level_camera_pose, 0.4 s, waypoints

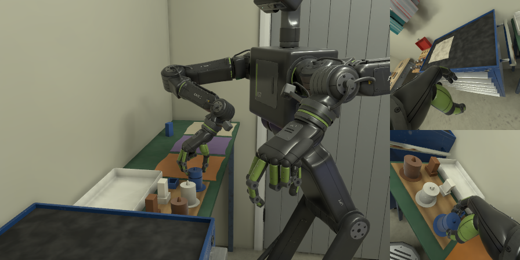R -11 461 1111, 0 100 0, -97 0 -25, 41, tips 15 18 124, 24 74 125, 7 74 125, -10 42 56, -22 42 51. L 141 295 592, -1 100 0, 91 1 42, 64, tips 15 -7 125, 24 -86 125, 6 -86 125, -10 -40 66, -22 -39 60. Base. Camera 532, -1 28 96, 100 2 0
R497615528500600500403500475041t500500500i500500500m500500500r500500500l500500500 L535574398499600500591501542064t500500500i500500500m500500500r500500500l500500500 B500500500

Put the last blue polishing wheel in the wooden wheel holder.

R497615528501600500403501476053t500493500i500509500m500508500r500499501l500500501
